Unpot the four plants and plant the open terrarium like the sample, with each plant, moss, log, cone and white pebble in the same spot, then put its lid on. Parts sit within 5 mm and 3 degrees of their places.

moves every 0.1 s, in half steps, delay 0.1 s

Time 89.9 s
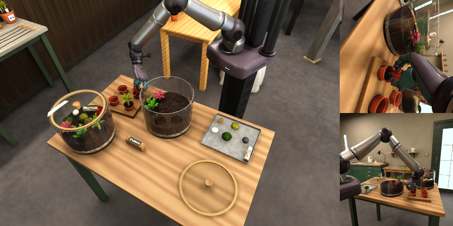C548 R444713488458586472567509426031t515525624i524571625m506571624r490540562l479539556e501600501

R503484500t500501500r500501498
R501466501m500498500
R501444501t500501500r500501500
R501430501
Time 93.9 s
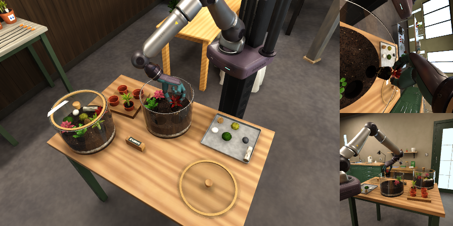C548 R497682430516586452595499531026t515526624i524565625m506569626r490543557l478542552e527586478

R503538503
hold
hold
hold
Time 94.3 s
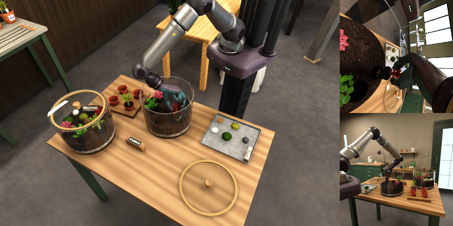C548 R498691430520586453593499538026t515526624i524565625m506569626r490543557l478542552e523591474

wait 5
R500498503
Rt501506499i500501500r500499500
hold
hold
R500508503499500501500
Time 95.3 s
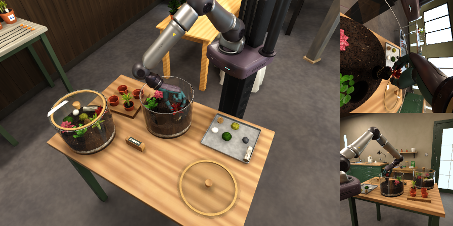C548 R498691430520586453593499538026t516527624i524566625m506569626r490542558l478542552e523591474

R499520504
R499534504
R500542503497500500500
R500544503
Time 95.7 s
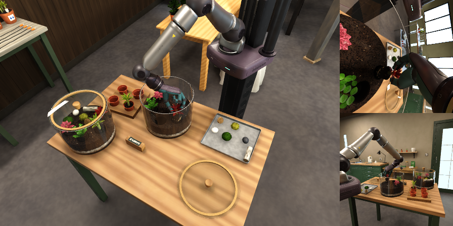C548 R498694430520586453593499538026t516527624i524566625m506569626r490542558l478542552e522592474

R503540503e483522497
R501534504
R500526503t499504499m500495498
Rt500501500m500498500
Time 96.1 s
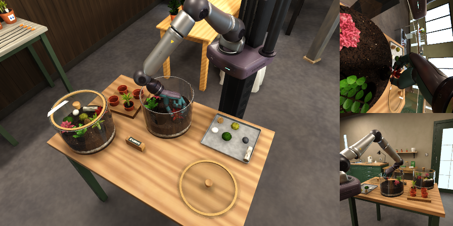C548 R498701430520585452593500538026t516527624i524566625m506569626r490542558l478542552e520596473

Rt500499500i500501500m500501500
Rt500497500i500504500m500503500
Rt500495500i500506500m500506500
R501500501t500484500i500520500m500518500r500498503l500499501
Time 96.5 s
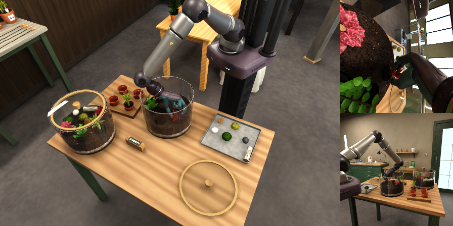C548 R497703430520585452593500538028t516525624i524567625m506570625r490542558l478542552e519597472

Rt499478500i500529499m500527499r500497504l501497503
Ri499525499m500525498r500499506l500499503
Ri499508499m500507499l500499502
Ri500497500m500496500r500501503l500500502
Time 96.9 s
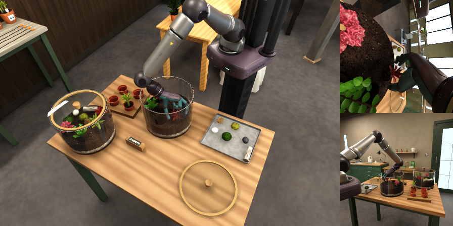C548 R498703430520585452593500538076t515505625i524595625m506596625r490539562l478539555e519597472

Rm500493501r500500502
Ri500497501r500500502l501500502
hold
Rt500501500l500500502
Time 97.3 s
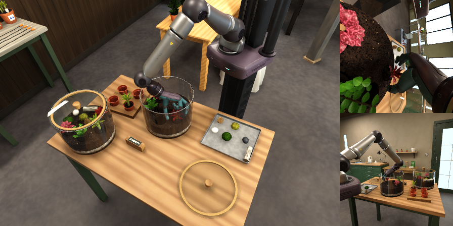C548 R498703430520585452593500538075t515502624i524592625m506592625r490540565l479539557e519597472

Rl500500502
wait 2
R503492500
R506484500
R506464500
R503444503501502501500
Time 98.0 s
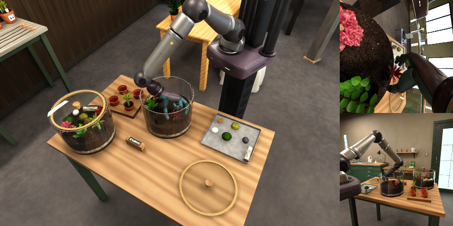C548 R498702430520585452593500538074t515502624i524591626m506592625r490540566l479539559e519597472

R497418506503510500500
R490398510504522499500t500497500i500503500m500503500
R473396518504534499500
R453404529507540499500m500502500
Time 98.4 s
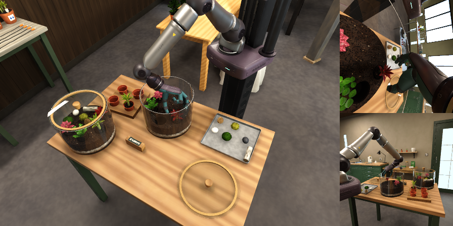C548 R497690430517586452594499533075t515502624i524592626m506592625r490540566l479539559e524590476

R425428543507542499500
R406446553507542499500
R392464561507542499500
R387470562507542499500
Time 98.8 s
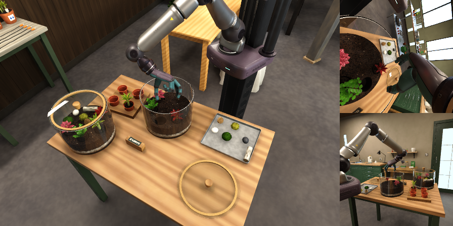C548 R486677436506588453600498509080t515500624i524594626m506594625r490540566l479539559e525584482

R386474564507542499500
R386474564507542499500
R386476564507542499500
R386476564507542499500
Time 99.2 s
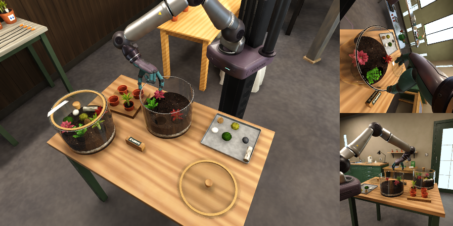C548 R466672446496590457599497484080t515499624i524594626m506594625r490540566l479539559e518587487

R387480562507542499500
R390486559507542499500e447540538
R403504553506542500500
R417528544507544502500
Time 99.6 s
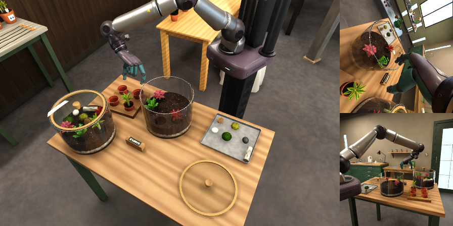C548 R446669457487592463592497460080t515499624i524594626m506594625r490540566l479539559e509594492

R442558532508544500500
R462582521508542500500
R480594511506532500500
R493596507503520500500
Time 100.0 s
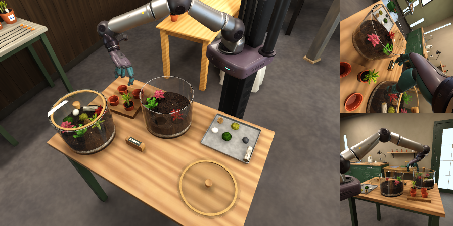C548 R434676463479594472579499438080t515499624i524594626m506594625r490540566l479539559e503599495

R500580503
R501562501
R503536500
hold
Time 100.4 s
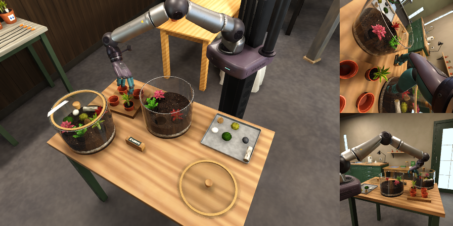C548 R432691464477594475573499431080t515499624i524594626m506594625r490540566l479539559e501604494

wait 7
R503498500
hold
hold
R503518500
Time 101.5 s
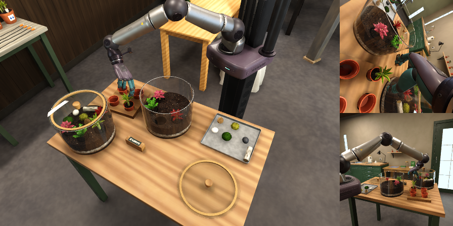C548 R433693464477594475573499432080t515499624i524594626m506594625r490540566l479539559e500605493

R503536500501500501500
R503552500
R503554500
R501546501
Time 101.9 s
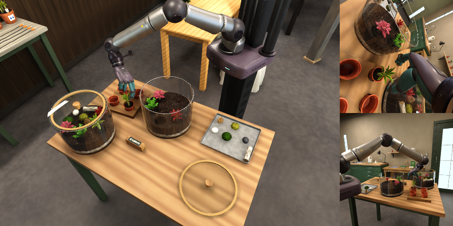C548 R433698464477594475573500432080t515499624i524594626m506594625r490540566l479539559e499607493

R503536503
R501520501
hold
hold
